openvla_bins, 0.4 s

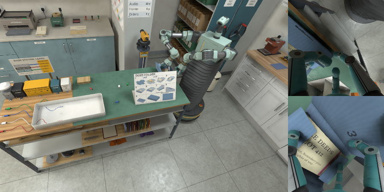R 217 -316 1796, -51 62 59, -58 -76 30, 124, tips 0 -99 137, 38 23 147, -49 45 149. L 395 -254 1775, -30 65 70, 95 14 28, 10, tips 0 0 147, 17 -10 108, -16 -10 108. Base. Camera 1162, 10 -66 -74

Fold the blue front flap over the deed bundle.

128 128 128 128 128 128 223 128 128 128 128 128 128 128 128 128 107 128 123 127 127 139 18 128 128 128 128 128 128 128 128 128 128 128 128
